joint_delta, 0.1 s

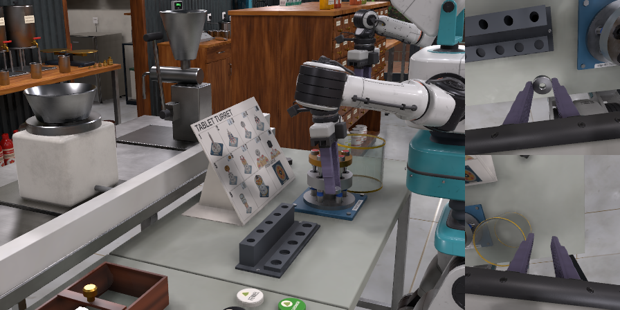R joints 119 73 -95 117 -72 106 -118, 360 -335 247, 0 0 -100, -26 -97 0, 35. L joints 111 53 -108 132 107 -83 78, 291 194 134, -14 1 -99, 3 -100 -1, 39. Torso joints 342. Base. Camera -76 1468 614, 43 -85 -29, -89 -45 -2

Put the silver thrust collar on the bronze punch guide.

R500501500500501500499500 L506406541441547500534490 B500500500
